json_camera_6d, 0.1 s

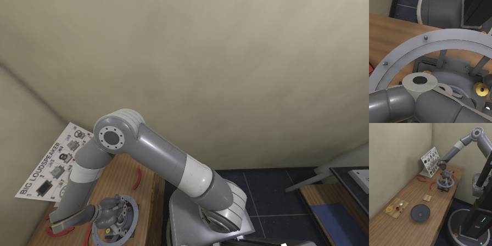R -298 460 652, 38 51 78, 21 77 -60, 34, tips 0 30 122, 30 -53 60, 0 87 178, -30 -54 58. Base. Camera 865, 0 -66 -75
{"arm": {"position": [-0.298, 0.460, 0.652], "rotation": [0.902, -0.389, -0.186, 0.208, 0.770, -0.603], "gripper": 0.034, "thumb": [0.000, 0.030, 0.122], "index": [0.030, -0.053, 0.060], "middle": [0.000, 0.087, 0.178], "ring": [-0.030, -0.054, 0.058]}, "base": [0.000, 0.000, 0.000]}

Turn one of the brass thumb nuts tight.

{"arm": {"position": [-0.312, 0.462, 0.653], "rotation": [0.904, -0.386, -0.184, 0.207, 0.772, -0.602], "gripper": 0.033, "thumb": [0.000, 0.030, 0.124], "index": [0.030, -0.052, 0.060], "middle": [0.000, 0.087, 0.178], "ring": [-0.030, -0.054, 0.058]}, "base": [0.000, 0.000, 0.000]}
